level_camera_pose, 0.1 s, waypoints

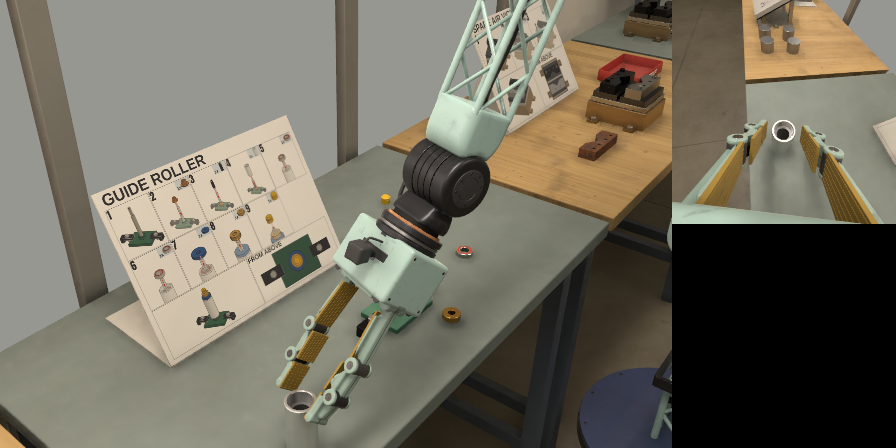R -47 705 738, -54 77 -35, -54 0 84, 64. Camera 816, -1 52 86, 100 1 0
R488676435446577465446500584064

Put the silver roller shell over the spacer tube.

R488679435446576465446500584064
